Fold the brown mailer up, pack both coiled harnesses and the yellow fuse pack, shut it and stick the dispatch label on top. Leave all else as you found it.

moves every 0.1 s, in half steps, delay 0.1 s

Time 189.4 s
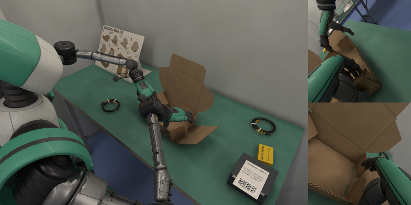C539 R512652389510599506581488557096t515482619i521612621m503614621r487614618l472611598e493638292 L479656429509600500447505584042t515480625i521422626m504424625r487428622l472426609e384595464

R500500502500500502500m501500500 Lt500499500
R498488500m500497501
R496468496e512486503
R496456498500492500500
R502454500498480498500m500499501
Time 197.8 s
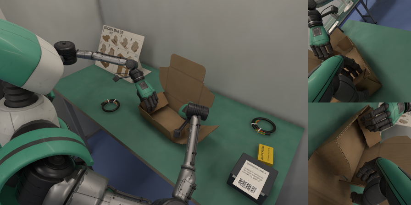C539 R530654399545585527442504582035t515522624i521572625m504572625r488572622l473575609e498628290 L480656429509600500447505585042t516480625i521422626m504424625r487428622l472426609e384595464

Rt500504500i500495500m500495500r500494500l500496500
Rt500504500i500495500m500495500r500494500l500495500
Rt500504500i500495500m500495500r500494500l500495500
Rt500504500i500495500m500495500r500494500l500495500
Rt500504500i500495500m500495500r500494500l500495500
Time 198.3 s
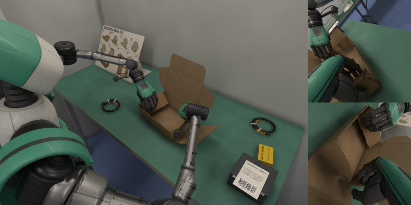C539 R530654399544585527442504582020t515529624i521564625m504564625r488563622l473567609e498628290 L480656429509600500447505584042t516480625i521422626m504424625r487428622l472426609e384595464

Rt500504500i500495500m500495500r500499499l500494500
R500500498t500504500i500495500m500495500r500500499l500494500
Rt500504500i500495500m500495500l500494500
Rt499504500i500494500m500498500l500494500
Rt499504500i500494500m500501500l500494500
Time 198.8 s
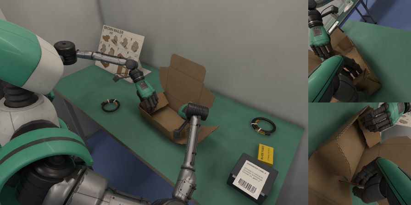C539 R530654399544585527442504582006t516535624i521555626m504557626r488561622l472558610e498628290 L480656429509600500447505585042t516480625i521422626m504424625r487428622l472426609e384595464

Rt500505500
Rt500505500i500498500
Rt501505498i499495498m500497499r500499500l500497500
Rt501511495i499491496m500495498r500498499
Rt502516493i499488495m500494498r500497499
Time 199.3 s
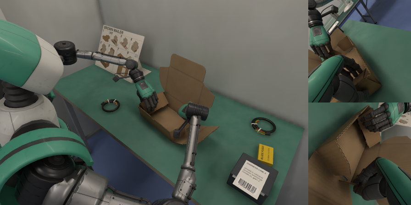C539 R530654398544585527442504582002t515538625i521553626m504558626r488562622l472553610e498628290 L480656429509600500447505585042t516480625i521422626m504424625r487428622l472426609e384595464

R500500502i499490496
R491500505t502511496i499493497m500497499r500499500
R485502508500500498500t502513496i498492497m500497499r500499500
R480504512500500496500t501511496i499492497
R481506510502498496500
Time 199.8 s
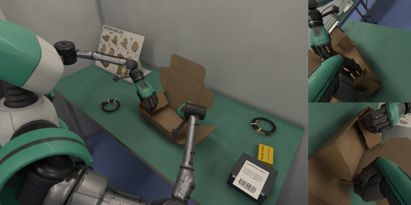C539 R528654400545585527442504582000t515539624i521552626m504556625r487559621l472551610e498629291 L480656429509600500447505585042t516480625i521422626m504424625r487428622l472426609e384595464

R481510508502500496500t502512496i499490496r500499500
R481510504503500494500t502513495i498489496m500498499
R482510496501502494500t502515494i498488495r500499500
R485508490500506496500m500498499r500499500
R486506486500508500500i499487495m500498499r500499500l500499500
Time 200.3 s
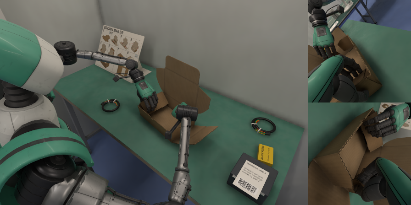C539 R524656400550582528444505583000t515540624i520553626m504553624r487558621l472551610e497630289 L479656429509600500447505585042t516480625i521422626m504424625r487428622l472426609e384595464

R488504486500508500500r500499500
R489506489500506500500
R491510491500504498500
R495512495
R495514495 Lt500497499
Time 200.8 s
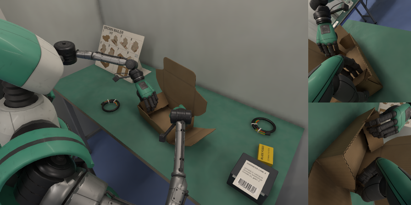C539 R522657398552581526449505586000t514540623i520553626m504553624r487557621l472550610e496631285 L479656429509600500447505585043t515481625i521422626m504424625r487428622l472426609e384595464

R496514498498500500500
R496512498
Lt501494499i499502499r500501500
Lt501491499m500501500
R498512498t505518493i500485494m500497499r500498499 L500500500500498500500t501493499i500502500
R498514498t506528487i499479490m501494497r500497499 L496500498504484496500t500498500i500500501
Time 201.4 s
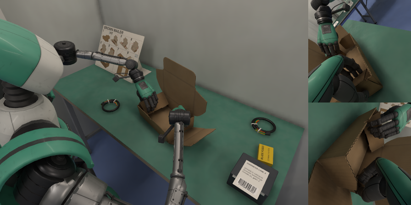C539 R522657397553580526449505586000t513539623i520553626m504553624r487557621l472550610e496631284 L479656429509600500447505585042t516480624i521423625m504424625r487429622l472426609e384595464

R498516498t507531485i499478489 L493500495509472493500t500502500i501499501m500499500r500499500l500499500
L489498493511466491500t500503500i500498500r500498500l500498500
Rr501498500 L487498492511464489500t501503500i500497500m500498500r500497500l500497500
Rt507531484 L485498492514464488500t500503500i500497500m500497500r500497500l500497500
L483500492514466488500t500504500i500497500m500497500r500497500l500497500
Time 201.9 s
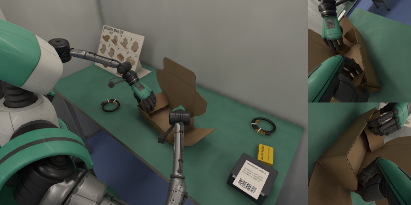C539 R522657397553580527449505586000t513540623i521552626m505552623r488554620l472550610e496631284 L478656428514599510429503570046t515482624i521421626m504422625r487426622l472425610e377591465

L483500488516466488500t500503500i500499500m500497500
L486500484515466490500
L492498481513464495500
L500500480510462501500m500501500
L508500485508462503500m500502500r501503499e549494496
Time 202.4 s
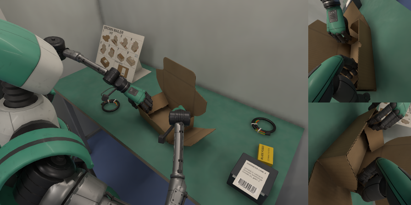C539 R522657397553580527449505586000t513540623i521552626m505553624r488553620l472550610e496631284 L474655425517595527411503545053t515486624i521419626m504417625r487421622l472422610e373590465

L513500489504460502500
L517498494502460502500r500504499
Rt508530485i498477489m500494497r500499500 L516500498500464502500
L516502504500478504500
L515502510497490506500
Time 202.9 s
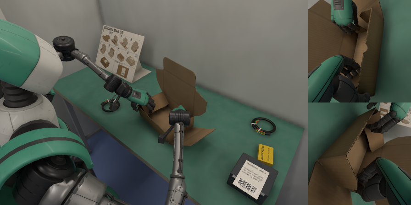C539 R522657397553580527449505586000t513540623i521552626m505553624r488553620l472550610e496631284 L476655422506594534401501515052t515486624i521419626m504419625r488423621l472422610e386589463

L514504514495498505500
Rr500498499 L513504512493500507500r500500501
L511508511488500513500t500499500
L509510513482498520500r499498502
L507512511475496525500t499497500e513494495
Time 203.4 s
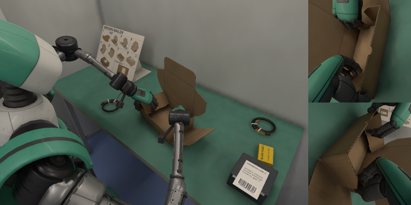C539 R522657397553580527449505586000t513540623i520552626m505552624r488552620l472550610e496631284 L479655424497596529400495508054t516488624i521419626m504419625r488425621l472422610e390589462

L505514511475492523500
L503512508482494516500r499499501
Lt499497500
Rt509530485 Lt499496500
R500516500
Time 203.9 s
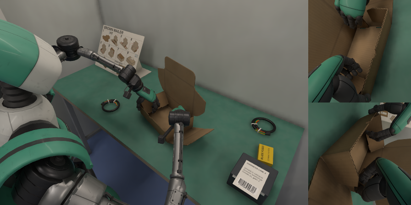C539 R521657397553580527449505586000t513540623i520552626m505553624r488553620l472550610e495631284 L480656424483598514402482507054t516488624i521419626m504419625r487423621l472422610e392588461

L497512508500498502500t499495500
L495508505505500495500
L491504505512502485500
L492500503516504480500t499496499
L490496499517504478500t500500499
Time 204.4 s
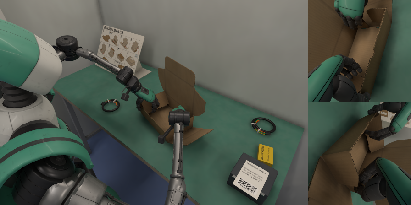C539 R521657397553580527449505586000t514540623i520552626m505553624r488553620l472550610e495631284 L479656424490598519401488507051t515485625i521419626m504419625r487421623l472422610e390589462

L490494497517504476500t500502500r499503500
L493494495517504476500r500503499
L493494495517506476500e481504504
L494494497517506478500
L500496500r500501500
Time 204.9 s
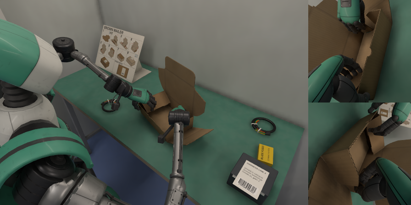C539 R521657397553580527449505586000t514540623i520552626m505552624r488552620l472550610e496631284 L478654424512593535401509511052t515486624i521419626m504419625r487423622l472422610e384590464

Rt510530485i498477488 L505500505502500496500r501500500
L509500509
L509500509
L509502509r500499500
L509502507
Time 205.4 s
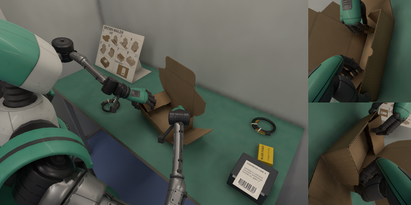C539 R521657397553580527449505586000t514540623i522552626m505552623r488552620l472550610e495631284 L479653425518591539402514513053t516487624i521419626m504419625r488424622l472422610e383591464

L507502505
hold
Lt499497500
hold
L500502502500502502500
L491504505497508506500
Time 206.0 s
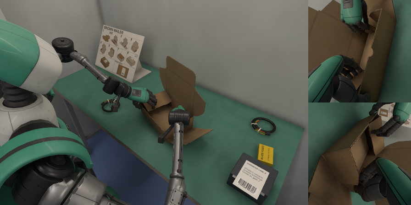C539 R521657397553580527449505586000t515540623i522552626m505552623r488552620l472550610e495631284 L479653426518591538402514513054t516488624i521419626m504419625r487423622l472422610e383591464

L485504508493516509500t499497500
L482504512489524509500t499497499m500502499
L484502516485530506500t499498499
L486502516481532504500t500501500m500504499
L490502517482530502500
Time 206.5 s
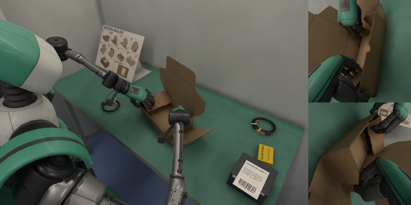C539 R521657397553580527449505586000t515540623i522552626m505552623r488552620l472550610e495631284 L476653427518594529405510528050t515484624i521419626m503418625r487422622l472422610e374590465

L494504517484530502500t500502501r500503500
L498506518483532504500t500501500m501504500
L502506518485532504500r500504500
L506508519487532507500
L512510516489532509500m500503500e526508501
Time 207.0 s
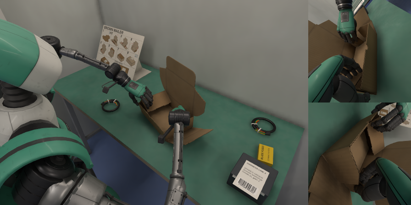C539 R521657397553580527449505586000t515540623i522552626m505552623r488552620l472550610e495631284 L475653430523597510417514553052t515486624i521419626m504419625r487422622l472422610e367589465

L516512514493534511500
L519512510494534513500r500503500
L519512508494534513500
L523514507495534511500m499501501
L524514505495530507500r500501500
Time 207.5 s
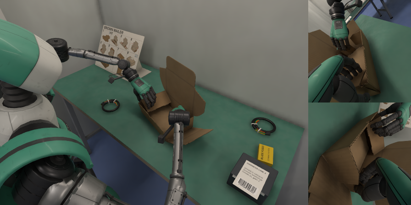C539 R521657397553580527449505586000t515540623i522552626m505552623r488552620l472550610e495631284 L478654432516599497435513575051t515486624i521419626m504421625r487425622l472422610e376592465

R502512500495500505500t510530485m500495498r500498499 L516510504498518504500
R504508500495500509500 L508506503500508502500r500499500
R506504503493500511500 Lm500501500
R506500503493500509500 Lr500498500
R506496503493500509500
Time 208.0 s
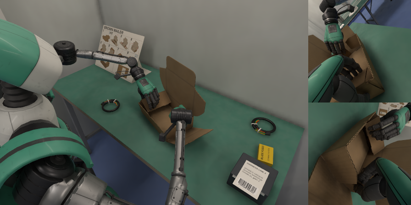C539 R522657398549583525449505586000t516540624i522552626m504552624r488552620l472550610e496630286 L482655433513599493447513584052t515486624i521419626m503420625r487425622l472422610e384595464

R507494505495500509500 L500504500
R507492505495500509500
R506492503495500509500t506523490i497482492m500496498
R502494502t502508498i499494498m500499500r500499500
R500498500t500499500i500501500m500501500r500501500l500501500 Lm500501499
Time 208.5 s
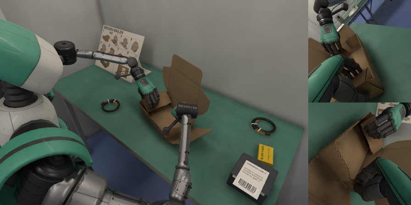C539 R523655398543588521448505585000t516540624i522552626m504553624r488552620l472550610e498629290 L482655433513599493447513584052t515486624i521419626m504420625r487423622l472422610e384595464

Rt500499500m500501500l500502500
Rt500498499i500502499m500502499r500502500l500503500 Lt500499500
Ri500502500m500503500r500503500l500503500
Rt500495499i500509500m500506500r500507500l500507500 Lm500501500
Rt500489501i499513500m500512501r500509500l500516500 Lt501498500
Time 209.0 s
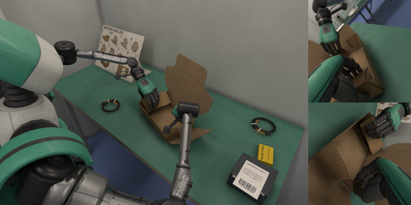C539 R523655398542589520448505585003t516537623i522555626m504555624r488554620l472552610e498629291 L482655433513599493447513584053t515487624i521419626m504420624r487423622l472422610e384595464

Rt500485501i499515500m500514501r500514501l501518500
Rt500490501i499510499r500511501l501514500
Rr500508501l501508499
Rm500502500 Lm500501501
Li501500499
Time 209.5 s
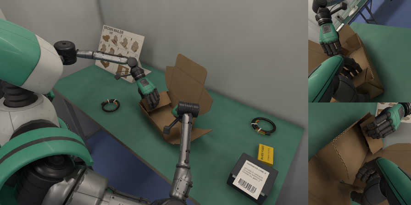C539 R523655398542589520448505585032t515523624i521570625m504570625r488569621l473572610e498629291 L482655433513599493447513584052t515486624i521419626m504420624r487423622l472422610e384595464

hold
hold
hold
R499500494511494491500t499505500i500496500m500496500r500496500l500495500 Li499500501
R499502488522490480500
R498504484529488475500m500496500
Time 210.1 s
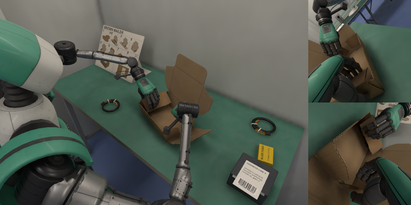C539 R523655398543587523447504585032t515523624i521571625m504570625r488571621l473573609e497629289 L482655433513599493447513584052t516486624i522419625m504419625r487423622l472422610e384595464

R500502486527488477500t500503499i499500500m499500500
R499502492518492486500t501509498i500497500m500498500
R500500498507496495500t500501500i500501500m500500501
Rt501505499i500498500m500498500
Rt500497501m500498500r500498500l500498500
